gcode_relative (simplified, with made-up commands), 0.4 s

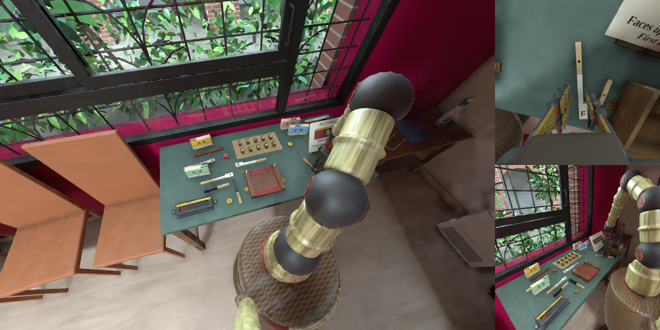R 309 -454 50, 1 0 -100, 9 -100 0, 32. Base. Camera 36 149 906, 48 -26 -84, -48 -88 0

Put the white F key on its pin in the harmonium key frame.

G91 G1 X-3.0 Y-3.2 Z-0.5 A0.0 B-0.1 C0.2 S31.7
